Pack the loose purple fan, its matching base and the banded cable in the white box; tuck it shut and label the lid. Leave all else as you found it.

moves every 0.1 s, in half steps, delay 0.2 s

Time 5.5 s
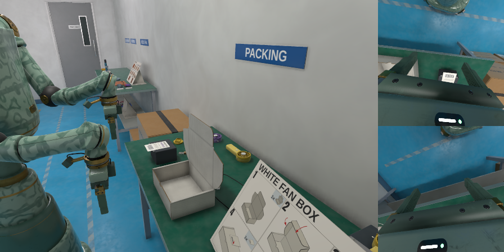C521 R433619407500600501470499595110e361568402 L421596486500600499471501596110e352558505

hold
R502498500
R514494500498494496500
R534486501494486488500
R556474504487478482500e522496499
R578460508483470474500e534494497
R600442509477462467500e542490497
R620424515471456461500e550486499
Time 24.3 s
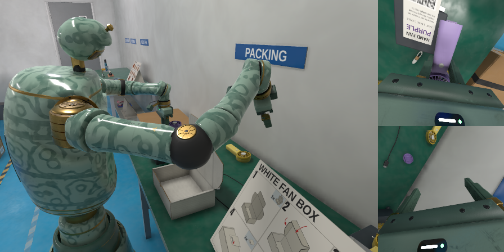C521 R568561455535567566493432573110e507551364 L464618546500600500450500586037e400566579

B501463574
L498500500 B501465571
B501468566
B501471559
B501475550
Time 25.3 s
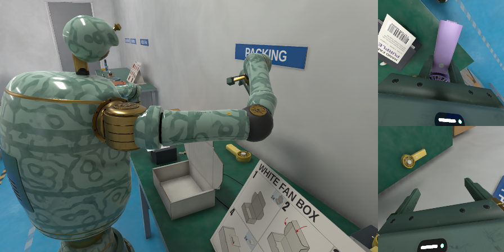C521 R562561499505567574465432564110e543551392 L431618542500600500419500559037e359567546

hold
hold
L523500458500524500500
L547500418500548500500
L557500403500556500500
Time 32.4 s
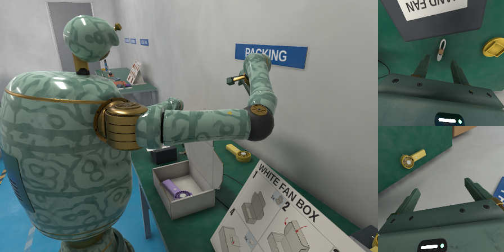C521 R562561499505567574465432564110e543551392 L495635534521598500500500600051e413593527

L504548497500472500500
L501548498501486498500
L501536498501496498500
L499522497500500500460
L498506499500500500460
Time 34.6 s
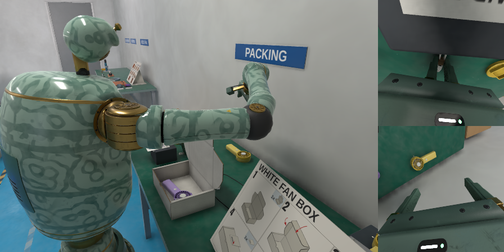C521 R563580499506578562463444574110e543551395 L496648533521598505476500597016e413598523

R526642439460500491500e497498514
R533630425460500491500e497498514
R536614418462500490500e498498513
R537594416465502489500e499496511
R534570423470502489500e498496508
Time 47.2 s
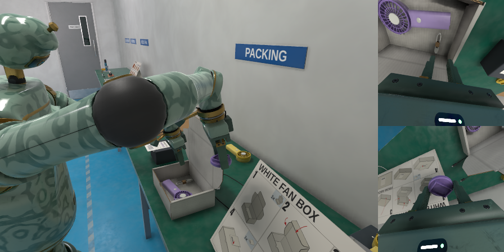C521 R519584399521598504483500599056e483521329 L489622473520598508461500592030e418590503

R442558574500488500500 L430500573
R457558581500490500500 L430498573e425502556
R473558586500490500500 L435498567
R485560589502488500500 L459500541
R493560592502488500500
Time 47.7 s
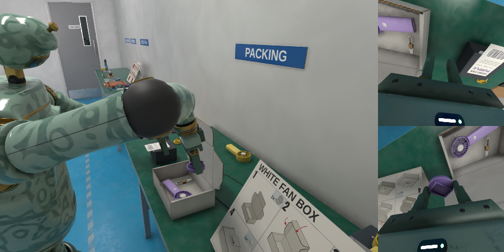C521 R505600420520598505473501596056e488526347 L471622492520598508461500592030e398590519

R497558592502490500500 L498500500
R497558592502490498500
R497558592500488498500
R495554586500490498500e479544585
R498532554502494498500e484524551 L500498500
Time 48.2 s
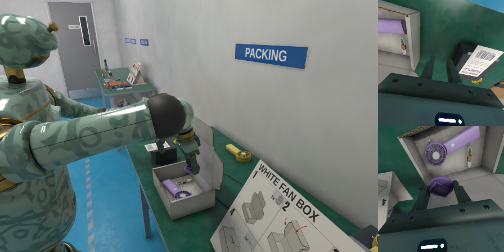C521 R503617445519598507463501593056e488540372 L469622494519598508460500592030e396590520

Re497512514
hold
hold
R500498500
hold
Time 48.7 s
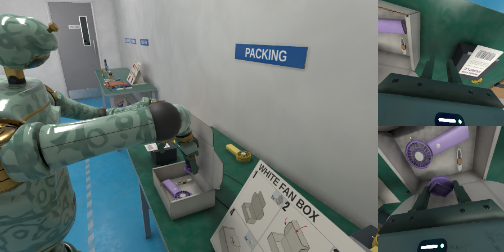C521 R503621452519598508461500592056e486544379 L469622493519598508461500592030e397590520

R500516500
R498546502
R498566502
R500570502
R500568500
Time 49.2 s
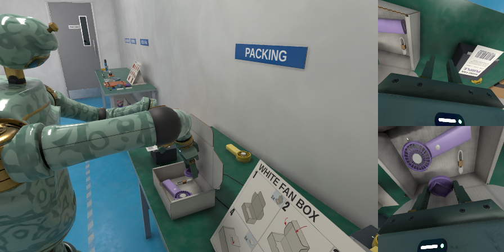C521 R502630452519598508461500592056e485549381 L469622494519598508460500592030e397590520

R498566498
R498556498
R500540500
R500522500500500498514e493510508
R498508500e498500506
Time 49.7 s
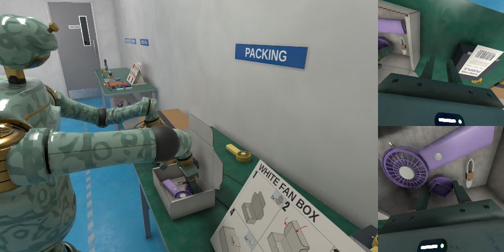C521 R502646453519598508461500592056e484561383 L469622494519598508461500592030e397590520

R498500500e500498500
Re500500498
hold
hold
hold
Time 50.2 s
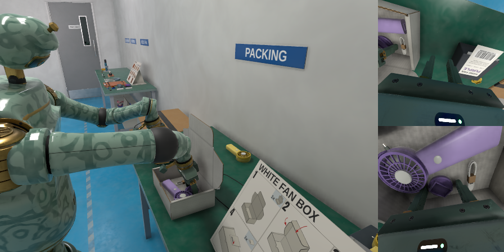C521 R502648453520598508461500592070e483561384 L469622494519598508461500592030e397590520

hold
hold
R500498498
R502498498
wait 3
R498462500 L515460491498526494503
R498426500 L529420484497550490504
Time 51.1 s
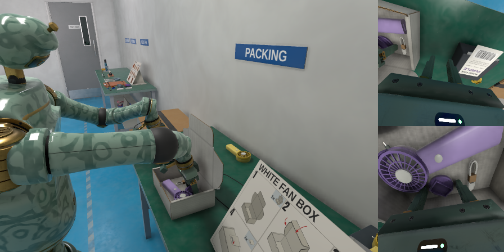C521 R503648452520598508461500592070e483561383 L469622494519598508461500592030e397590520

R498412500 L532406480495558488500e528472500
R498414498500498502497 L532408478495558488500e532474497
R499414490502490500500 L532408478495558488500e537468495
R498412478504478498492 L534408481495556490504e541464493
R497414458506464498500 L532408478495556490500e543462489
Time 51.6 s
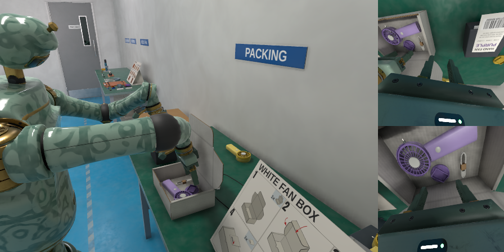C521 R502626451520598510458500591067e486547378 L478598489530595491512506599034e404582520

R496418444508452499494 L532408476495558488500e545460484
R495422437510446497500 L536414477495558488500e548458478
R493422435510446497493 L540424475495556488500e551460470
R493422435508444497500 L549442470495556488500e553460462
R495426435508444497495 L559458465495558486503e556460452
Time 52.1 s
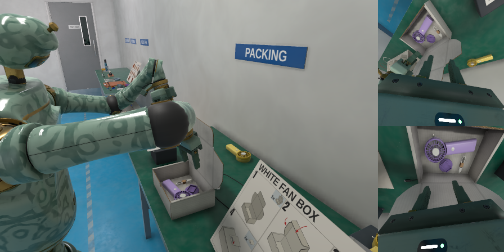C521 R502606439516596524427495568047e490537351 L486576483529591471559507581038e418570515

R505436440510444497500 L571476460497558486500e564466431
R516448447510444497500 L574490458497552488500
R532466456508444497500 L546502472499530492500
R547480466508444495500 L515502491500510496500
R560500477510446495500
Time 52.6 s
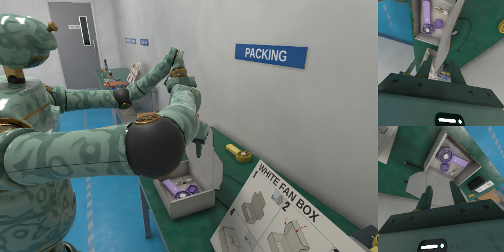C521 R505588422501592539401495516043e488538330 L504568473519587454592501539041e433561499

R576518484510446497497
R587528487510444497500
R585528489508448495500
R551518494506470494500
R514506499502490496500
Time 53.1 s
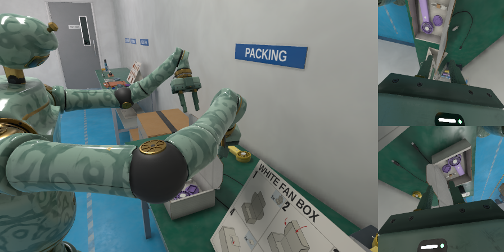C521 R524591417484589543405498469040e490549336 L504569473519587454592500539041e433561498

hold
hold
hold
hold
R495520512500500500495 L505520486500500500494
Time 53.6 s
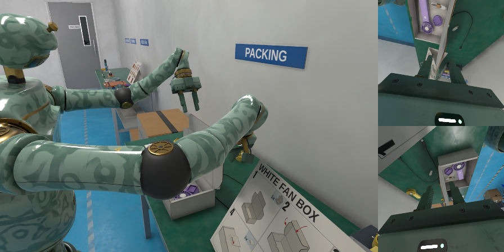C521 R528593417481588543408500460040e491550338 L504569473520587454592500539041e433561498

R490540523500500500490 L510542475500500500489
R490550529e503518518 L512550471
R490544527 L510544473
R491530517 L506528480
R495514508 L503514490
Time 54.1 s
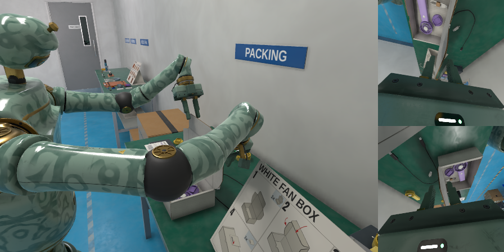C521 R526602422481588543408500460030e491554342 L507577468519587454592500539030e434567494

R498504502 L500504496
hold
hold
R498500500500500500470 L498498500500500500470
hold
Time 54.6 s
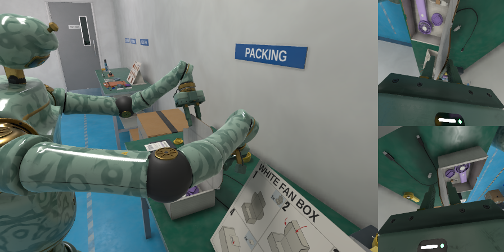C521 R525605424481588543408500460030e491555342 L508580466520587454592500539030e434569493

R500498500
hold
hold
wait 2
L492502497510500475500e482550505
L485504493522500450500e459596507
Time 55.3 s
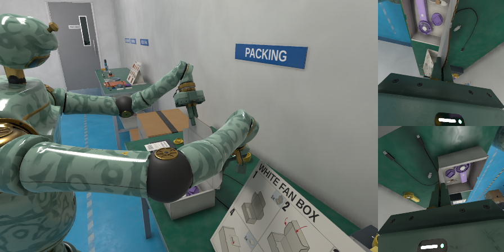C521 R525605424482588543408500460002e491555342 L508580466520587454592500539002e434569493

L479506492525500440500e450608498
L481508492525500440500e447604486
L483512493525500442500e442602475
L483514493525500442500
L484516495525500440500
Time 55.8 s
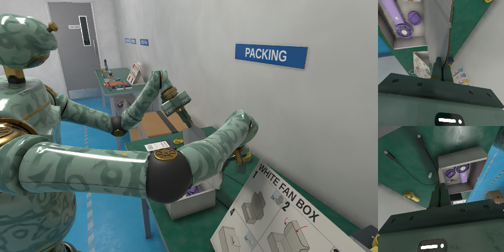C521 R525605424482588544408501460002e491555342 L503582464564572473577445533002e421596491

L486518495527502440500
L488520495527502442500
L490522495525500442500
L492522497525500442500
L492522497527500442500
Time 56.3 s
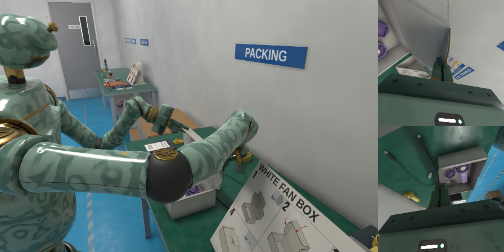C521 R526605424483588543408501460002e491555342 L500586463595529486531406514002e395617487

L496524500527500444500e425528480
L498524500526500444500
L500522498527500442500
L500522498524500446500
L498516498514498469500
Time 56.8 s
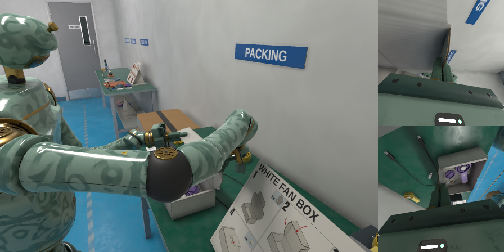C521 R525605424483589543408501460002e491555342 L500591463596476486474404490002e378624482

hold
L498506498502500500500
hold
hold
L500498500500500500500
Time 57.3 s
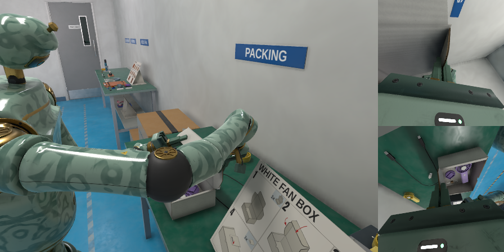C521 R525605424483589543408501460002e491555342 L500593463592463485460410483002e378625477

hold
L498500500
hold
hold
hold
hold
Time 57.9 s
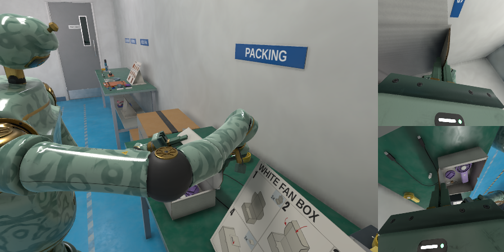C521 R525605424482589543408501460002e491555342 L500592463592463485461410483002e378625477

hold
hold
hold
L498498500500500500523
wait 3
L494502500500500502506
L468510503497502510500
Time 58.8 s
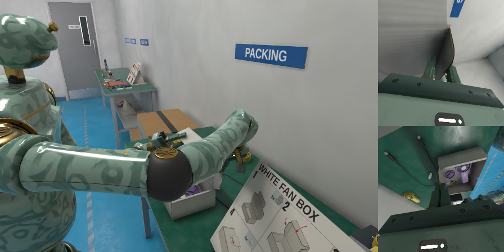C521 R526605424482589543408501460002e491555342 L500592463592463486461410483025e378625477

L441516509493502517504
L436512523488500531500
L447506538481498543500
R498498500 L464502551476498552500
L477500556475500560503
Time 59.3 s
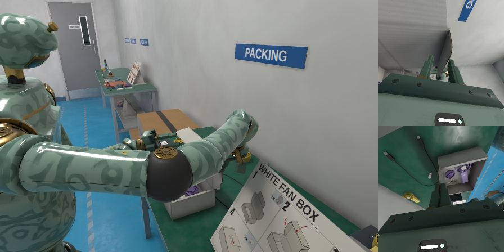C521 R525605424482589543408500460002e491555342 L488595468598484488483402493035e365624487

L481498557475500562500e526442604
L481498557475498562500e535436593
L486498551475500562500e547426588
L494498548475500564500e562420579
L505498542475498564500
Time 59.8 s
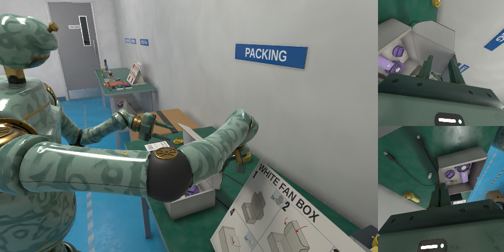C521 R525605424482589543408500461002e491555342 L482596483592537486539409516038e371608513

L515496537475498564500
L524494532475500564500
L528492526473500564500
L532490523473500562500
L533490519475500560497
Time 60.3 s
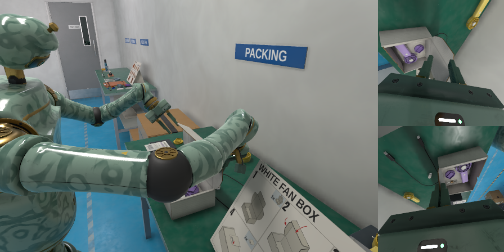C521 R525605424482589543408500461002e491555342 L487595493556578472582454535038e394585524

L531502510478500554497
L528520500483498543495
L521538486492498523500
L512550475497500508500
L506542480
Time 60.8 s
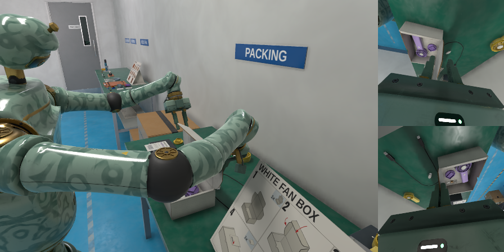C521 R525605424482589543408500460002e491555342 L496598495519588457592500539030e415571517

L503522488502500498470
L500508494
L498504498500500500500
hold
hold
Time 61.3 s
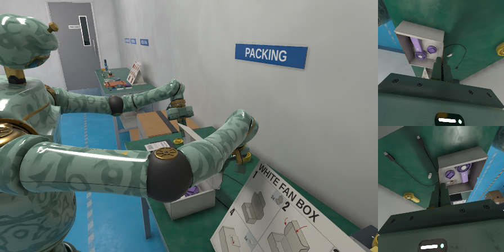C521 R525605424482589543408500460002e491555342 L497604492519588457592500539002e416574515

hold
R490498497502522500500 L490502495500478500500
R482498495502546500500 L483500491500456500500
R476498494502552500500 L479500486500448498500
R476498494502552498500 L479500484500448498500e456522521
R476500496504552496500 L479500482500448496500
R474500496504550494500 L477500482501448492500
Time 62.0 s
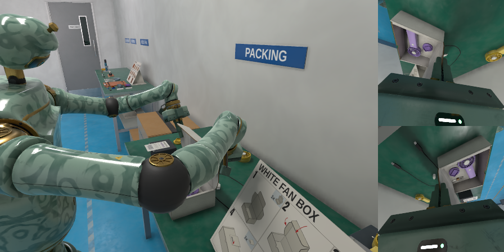C521 R522605423497588547400502491002e489553331 L493604490532588465575498566002e406579521

R470502498507550492500 L477502480501450490500
R470504500507550492500 L479504480501450490500
R470506500509550491500 L480506478501450486500
R470510502511550489500 L480508478501452484500
R470512502513548487500 L480512476499454482500
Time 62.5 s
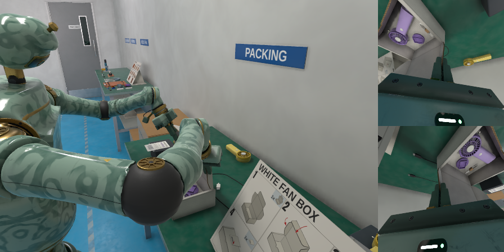C521 R514606423527584547408508539002e487550325 L488605484553584487535493593002e398583524

R472514502515546485500 L482512476500454478500
R472516504517544485500 L480514476498456476500
R472518504519544483500 L482516476498456474500
R474520504521544484500e506546553 L484518477496458472500
R476522504523542484500 L486518477494460469500
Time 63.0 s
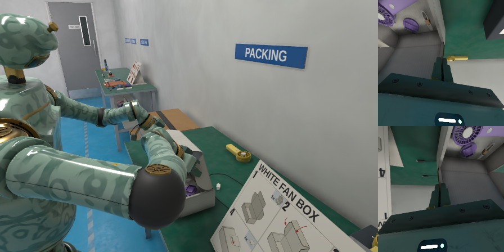C521 R506609424558570541435509576002e489559332 L483609478569571514490490599002e396594517

R475524506526540482500 L486520477493462467500
R478528504526536480500 L486524479495466463500
R478534498524522472500 L483530485503478462500
R481540492519510465500 L479536488511492461500
R485544489513504461500e464578501 L479540490517500461500e467506509
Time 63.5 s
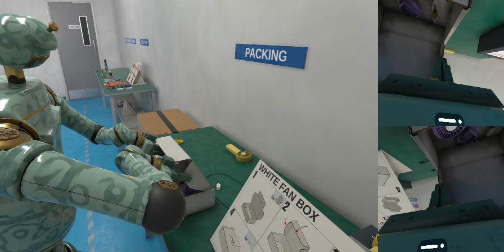C521 R498616425584543533466494594002e486578344 L479616472581543539454505589002e391609505

R487542489511502463500e458576495 L483538493519504465500
R493528491506502476500e470550496 L488524495512504479500
hold
R500506496
hold
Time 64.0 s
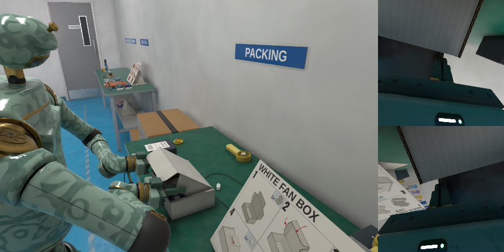C521 R495623424591516537463493593002e479591343 L475623470589517542457505590002e385610507

hold
L500500500498500502520
hold
hold
hold
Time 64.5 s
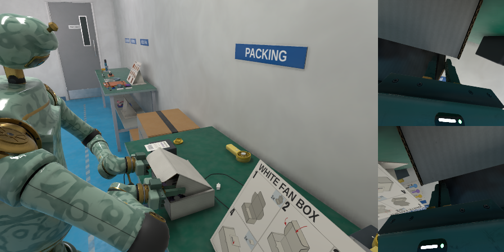C521 R495623424592516537464494593002e479592343 L475623470589517542456505590022e385610507

L485496493
L452490476
L433492485504508506500
L436504521508524523500e454450575
L446516554511538537504e453398615
L454522571514546547500
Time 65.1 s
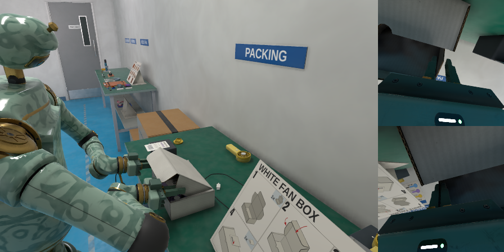C521 R495623423592516536464494593002e479592343 L465622468590521538461502592022e377607513

L469510568516548551504
L488486551514548551500
L508458527512546549505
L526434504512542545500
L537422491513540541506e559412515
